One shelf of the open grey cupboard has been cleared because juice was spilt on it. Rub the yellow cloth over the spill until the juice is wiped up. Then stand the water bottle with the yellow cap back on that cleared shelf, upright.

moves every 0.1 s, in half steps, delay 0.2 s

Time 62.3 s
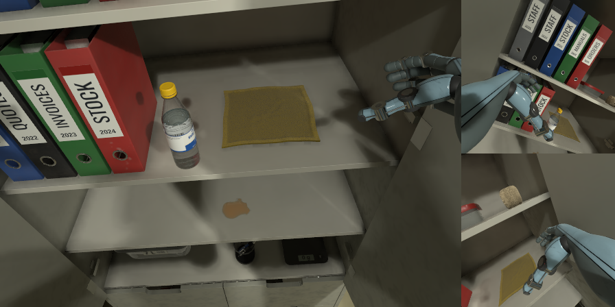C546 R549566341427548549557504582108t516523626i525655627m507655627r489656622l472656603e574611255 L401546306589537528524516404108t516477626i525345627m507345627r489344622l472344603e332579206

hold
Ri499500500m500498500
Ri497500500m499478502r500488503l500497502
Ri494500500m498444492r499453501l502470515
Ri493500500m500429471r500422477l507429508
Ri495500500m502444455r502428450l509415471
Rr502461454l504445448
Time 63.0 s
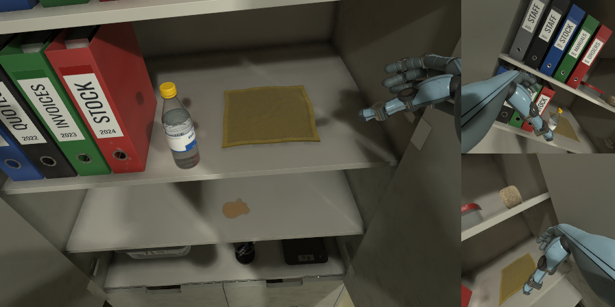C546 R549567341427548549557504582087t516523626i519655627m505597617r488602620l475617619e574611255 L401546306589537528524516404108t516477626i525345627m507345627r489344622l472344603e332579206

Rr502489475l501481460
Rt500499500m500497495l500499482
Rt500499499m500499498r500499497l501499493
Rt500500499l501500496
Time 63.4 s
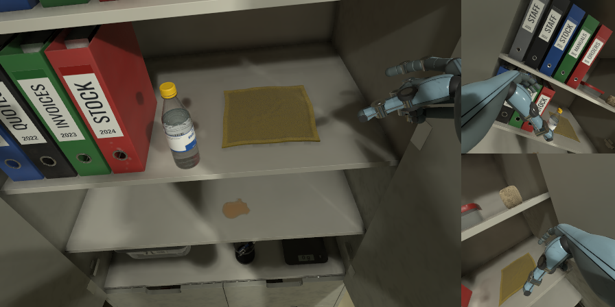C546 R549566341427548549557504582073t516523627i517655627m507570583r490564574l479561569e574611255 L401546306589537528524516404108t516477626i525345627m507345627r489344622l472344603e332579206

R498500501t500503501i500496500l501500498
R484518512499504498500t500509501i500488500l501500499
R465540530499508496500t500511500i500488500
R451554548498512494500i500488500
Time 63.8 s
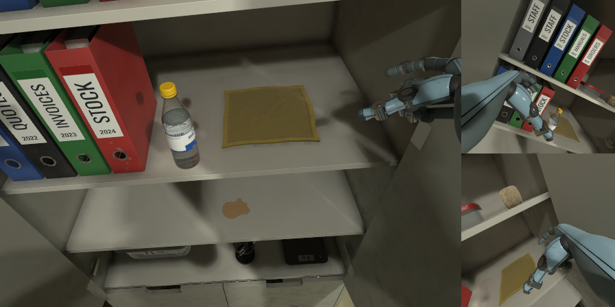C546 R548568342428549549558504581066t516526627i517649627m507569582r490563572l479561564e573611255 L401546306589537528524516404108t516477626i525345627m507345627r489344622l472344603e332579206

R444560559495514494500t500511500i500495500
R445556569497512492500i500495500
R448552576497510492500t500508499i499495500
R452548581495510494500t500497500i500495501m500500499r500500499l501500499
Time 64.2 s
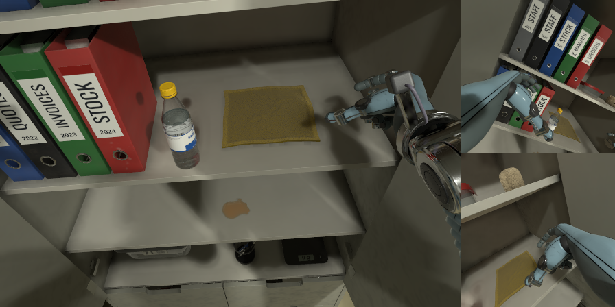C546 R538579353435553554565503576051t516537629i517639627m507569582r490563572l479561563e571613261 L401546306589537528524516404108t516477626i525345627m507345627r489344622l472344603e332578206

R455546586494510492500t500501500i500498500m500499500r500501500
R458548586497502492500t500505500i500493501m500499499r500500499l501500499
R461550586498494494500t500514500i501484500m500499496r500500497l501500496
R465554585498488494500t501520500i502475499m500499496r500500496
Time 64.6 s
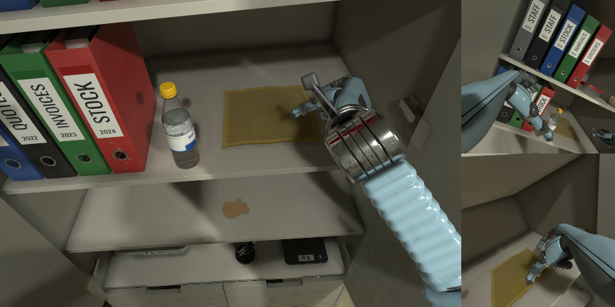C546 R527592374441559555569502572042t516542628i516632628m507569581r491563571l479561563e564613275 L401547306588537529524516404108t516477626i525345627m507345627r489344622l472344603e332578206

R468556586498486494500t500498499i500508499m500500502r500500502l501500501
R468558586498486494500m500500502r500500503l500500502
R468558586496486495500l500500502
R474550574498488497500m500500501l501500501
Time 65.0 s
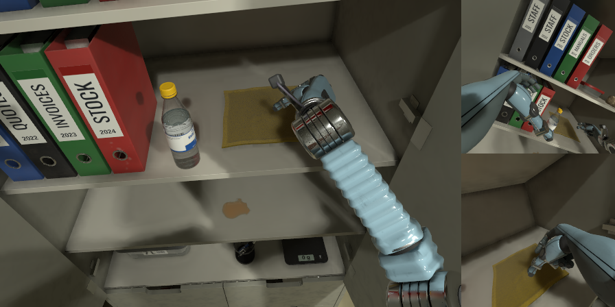C546 R520604393439563548562500579036t517547628i517629628m507569581r491562571l479561562e555616284 L401546306588537528524516404108t516477626i525345627m507345627r489344622l472344603e332578206

R479538557499490496500l501500501
R489522534
hold
R503500500
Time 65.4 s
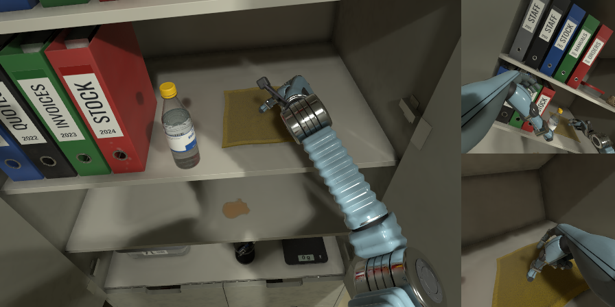C546 R515613405437566541555500583041t517545628i516634627m507569581r491563571l480561563e548616291 L401547306589537528524515404108t516477626i525345627m507345627r489344622l472344603e332578206

R502500499500500500500
hold
hold
R500514510498498497500
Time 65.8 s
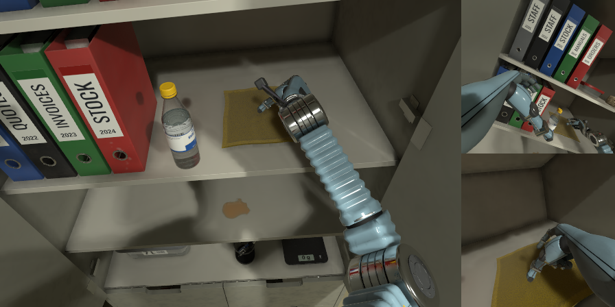C546 R515613406437566542555500583041t517545628i516634627m507569581r491563572l480561563e548616291 L401546306589537528524516404108t516477626i525345627m507345627r489344622l472344603e332579206

R497534522495496491500e491492512
R494544528494494489500
R494544528494494489500
R496538518495498494500
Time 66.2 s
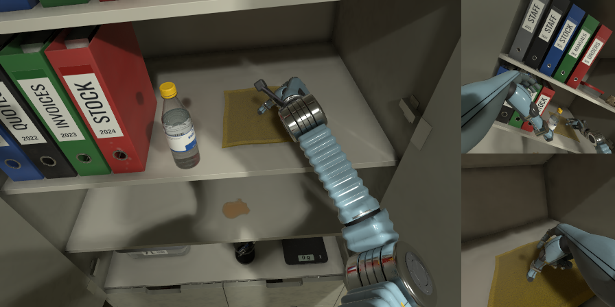C546 R514619410440570538553500585041t517545628i516634627m507569581r491563572l480561563e547615293 L401546306589537528524516404108t516477626i525345627m507345627r489344622l472344603e332578206

R498528507498500497500
R500524500
R502522499
R500514500
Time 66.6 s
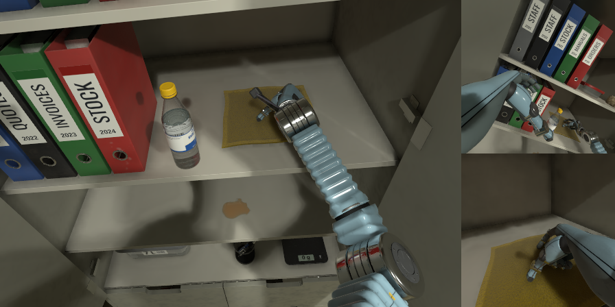C546 R514627412442573535552500586041t517545628i516634627m507569581r491563572l480561563e544616294 L401546306589537528524516404108t516477626i525345627m507345627r489344622l472344603e332579206

Rt499499500
hold
Rt499510500i500490500
R502510499t499512500i499487500
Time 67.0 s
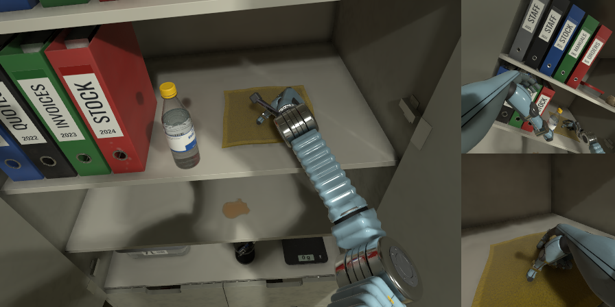C546 R514628412441573535552500586041t517544628i517634627m507569581r491563572l480561563e544617294 L401546306589537528524516404108t516477626i525345627m507345627r489344622l472344603e332578206

Rt499512500i499487501
Rt499512499i500488500
R501510502t499511499i500489500
Rt499509499i500495500
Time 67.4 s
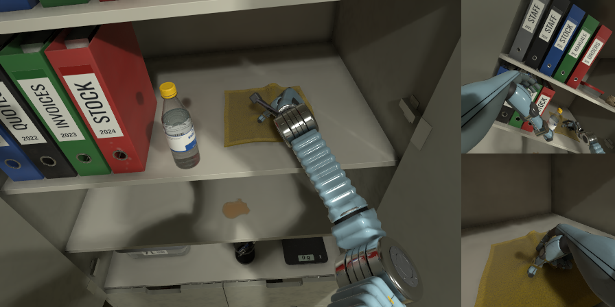C546 R514628412442573536552500586021t517557628i516619627m507570582r491563572l480561563e544617294 L401546306589537528524516404108t516477626i525345627m507345627r489344622l472344603e332579206

Rt499505499i500496500
Rt499501500
Rt499508499i501487498m501498497r499500497l501500498
Rt499516497i502479496m501499496r500499496l501500496
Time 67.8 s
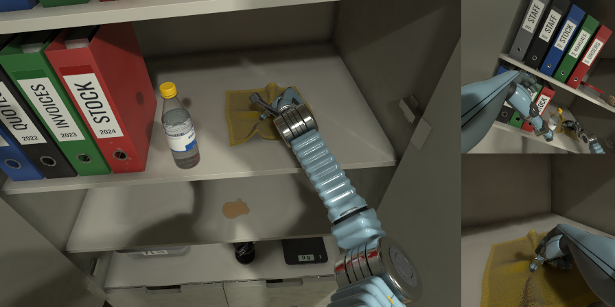C546 R514628412442573536552500586011t518564627i517614627m507570582r491563572l480561563e544617294 L401546306589537528524516404108t516477626i525345627m507345627r489344622l472344603e332579206

Rt500521496i503477495m500499496
Rt500521495i503480495m500499496r500500496l501500497
R502498499t500518492i503484496m500499496r499500496l501500497
R502476496501502504500i503484496r499500496l501500497
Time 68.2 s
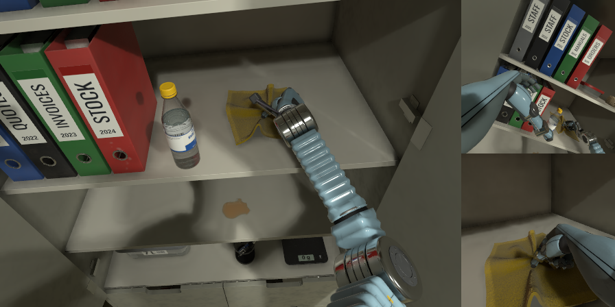C546 R514628412442573535552500586000t518575626i518597624m507570579r491562567l480561559e544617294 L401546306589537528524516404108t516477626i525345627m507345627r489344622l472344603e332579206

R503448490503504508500t500517492i502484496m500499496r499500496l500500497
R503428485506504508500i501483495m500499496r500500496l500500497
R505422474507504509500l500500497
R508420458508504514500m500499496r500501497l500501497e532486483
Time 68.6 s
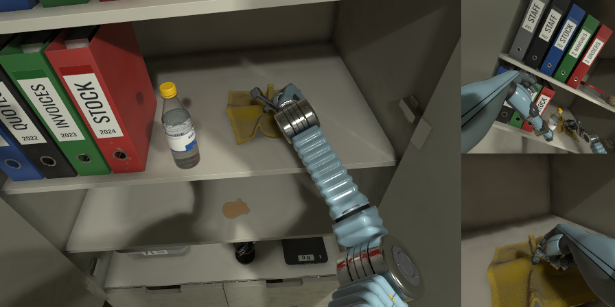C546 R514620411440571538553500585000t518579623i518598625m507571576r491561563l479561555e545615294 L401547306589537528524515404108t516477626i525345627m507345627r489344622l472344603e332578206

R510426451508504514500
R511440456507504512500m500499496r499502498l500501498
R507458469505504509500
R502480486r499502499
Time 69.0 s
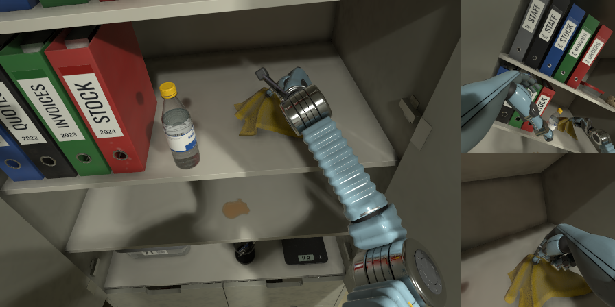C546 R516603402436563544557499582000t517580623i518599625m507571575r491562559l478562552e552613290 L401546306589537528524516404108t516477626i525345627m507345627r489344622l472344603e332578206

Rm500499496
Rr500502499
hold
hold
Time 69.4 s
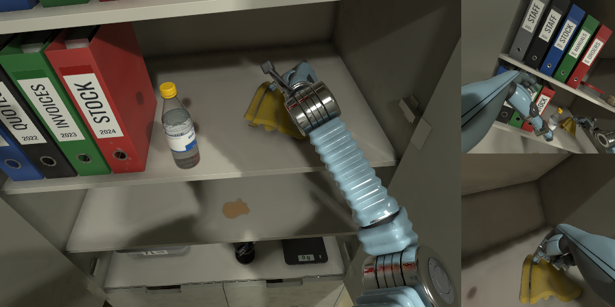C546 R516599400435560546558500582000t517580623i517599625m507572575r490564558l478563551e552613289 L401546306589537528524516404108t516477626i525345627m507345627r489344622l472344603e332579206

hold
hold
hold
hold
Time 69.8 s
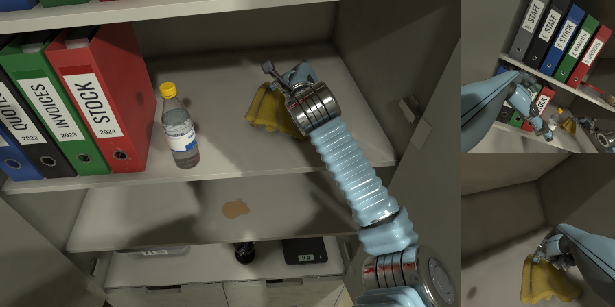C546 R516599400435560546558500582000t517580623i517599625m507572575r491565557l478563551e552613289 L401546306589537528524516404108t516477626i525345627m507345627r489344622l472344603e332579206

hold
hold
hold
hold
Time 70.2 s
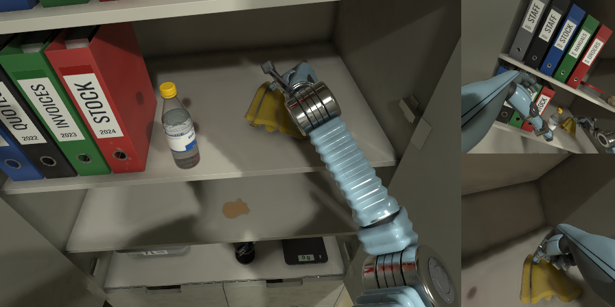C546 R516599400435560546558500582000t517580623i517599625m507572575r491565557l478563551e552613289 L401546306589537528524516404108t516477626i525345627m507345627r489344622l472344603e332579206

R509500465
R519500430
R527502405500502503500
R530502395e552514421 L502498496
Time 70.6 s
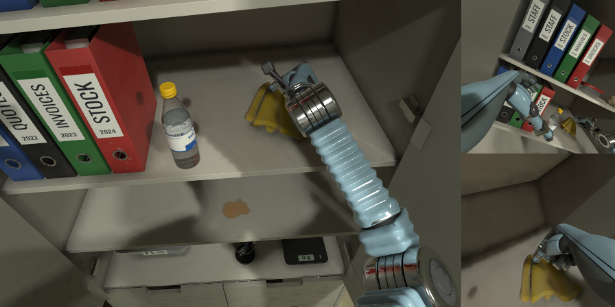C546 R517600395435560546558500582000t517580623i517599625m507572575r491565557l478563551e556615284 L400547306589537528524515404108t516477626i525345627m507345627r489344622l472344603e332579206

R526506393501500502500e552510411
R523512396501500502500
R518528397500502503500
R513546403500502503500
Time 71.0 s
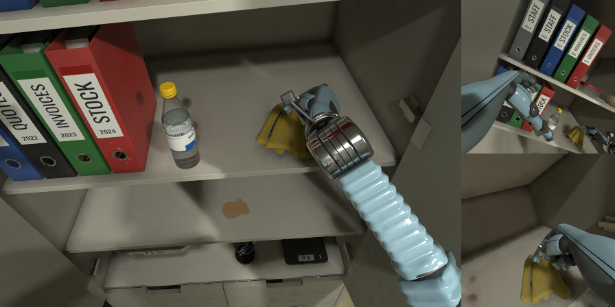C546 R523600372435558548559499581000t517580623i517599625m507572575r491565557l478563551e566618265 L401546306589537528524515404108t516477626i525345627m507345627r489344622l472344603e332578206

R503568419498506501500
R492586438496512498500
R484598460495514497500e471556447
R477606474495512497500e461558457
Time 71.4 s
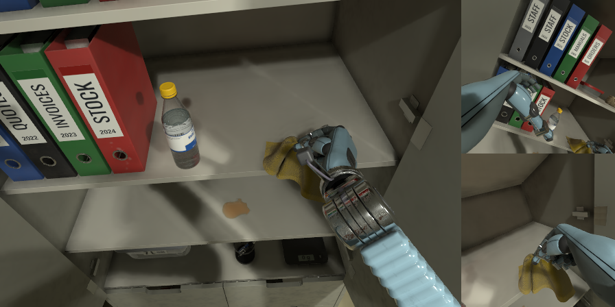C546 R525612353437558551563500578000t517580623i517599625m507572575r491565557l478563551e566629246 L401546306589537528524516404108t516477626i525345627m507345627r489344622l472344603e332578206

R475608481496512498500e452562461
R475606484496512498500e446560463
R475604487496512498500e443554463
R473606488496512498500e440548463
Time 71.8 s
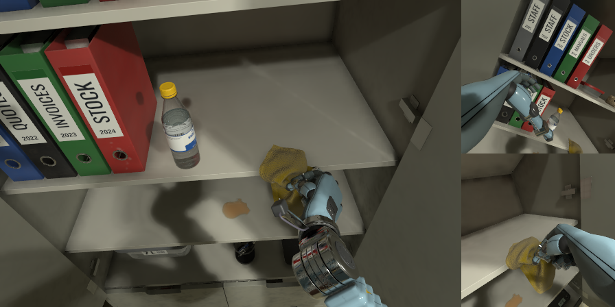C546 R520635348443561556570500571000t517580623i517599625m507572575r491565557l478563551e556642237 L401546306589537528524515404108t516477626i525345627m507345627r489344622l472344603e332579206

R474606490498512497500e436546464
R474604495498512497500e433542473
R469600509496512498500m500499496e431538496
R465590530496508498500e435532520
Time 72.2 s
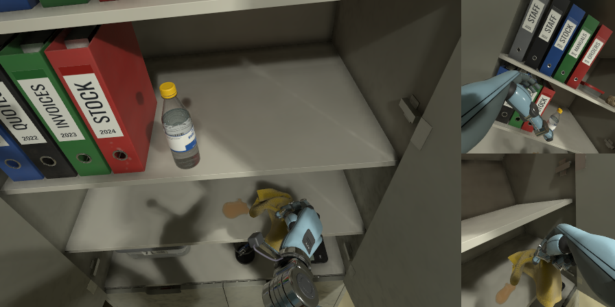C546 R514662346451563560577500563000t517580623i517599626m507572575r491565557l478563551e542652229 L401546306589537528524516404108t516477626i525345627m507345627r489344622l472344603e332579206

R460572559499494498500e464516546
R459552580500480500500e496500569
R464532594498476501500e508490585
R469518600498476501500e508482595
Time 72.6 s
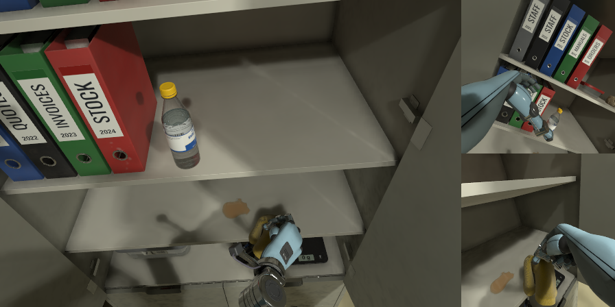C546 R506677355451564559576499565000t517580623i517599626m507572574r491565557l478563551e533656238 L400546306589537528524516404108t516477626i525345627m507345627r489344622l472344603e332579206

R469516597500476500500e504478593
R472526588499478498500e500476584
R482552562494482492500
R493574536489488486500
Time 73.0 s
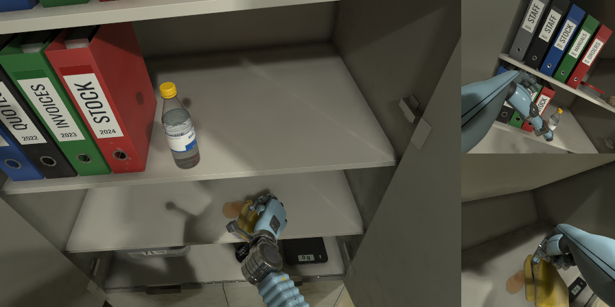C546 R497685378440565547562500579000t517580623i517599625m507572574r491565557l478563551e533652258 L401546306589537528524516404108t516477626i525345627m507345627r489344622l472344603e332579206

R500578516489492486500
R501572504491494489500
R503558500495498494500
R503542500
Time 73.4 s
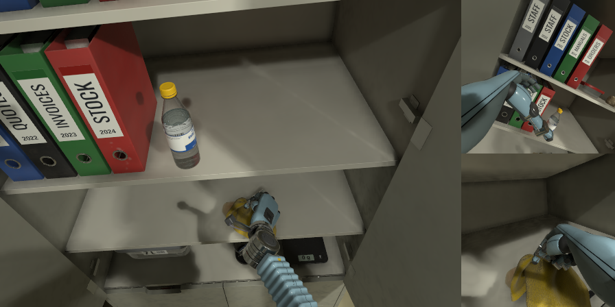C546 R496700383443573538556500583000t518580623i517599625m507572574r491565557l478563551e528652265 L401546306589537528524516404108t516477626i525345627m507345627r489344622l472344603e332579206

R504524499
R504516499e501498504
hold
Rm500499496
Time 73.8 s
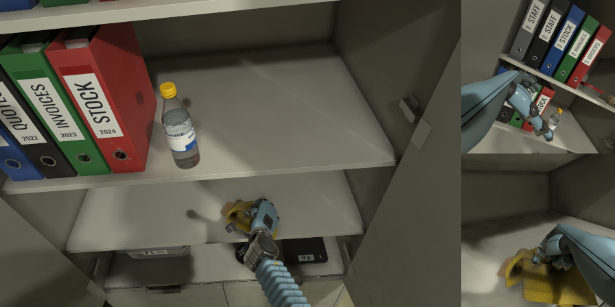C546 R496706383444574538555499583000t518581623i517600625m507572574r491565557l478563551e526652266 L400546305589537528524516404108t516477626i525345627m507345627r489344622l472344603e332579206

hold
R500514500
R472514499
R440514501
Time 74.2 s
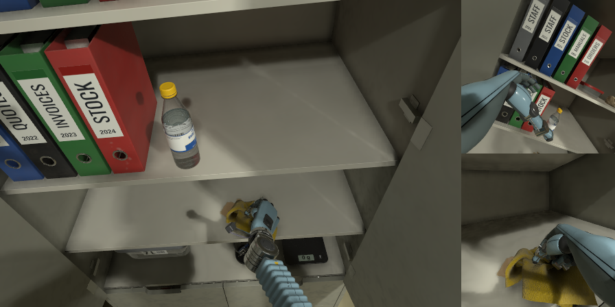C546 R496706383444574537555500583000t518581623i517600625m507572573r491565557l478563551e526652266 L400546305589537528524516404108t516477626i525345627m507345627r489344622l472344603e332579206

R414512501t500510495i504479494
R406512500m501499496
R414512501e440504514
R436510502m500499496
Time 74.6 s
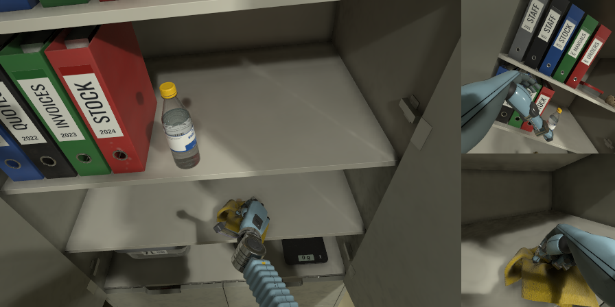C546 R483706383444574538555500583000t519582622i519601626m507571572r491565557l478563551e515654268 L401546306589537528524516404108t516477626i525345627m507345627r489344622l472344603e332579206

R491510507
R543510512
R580510518m501499497
R597508521
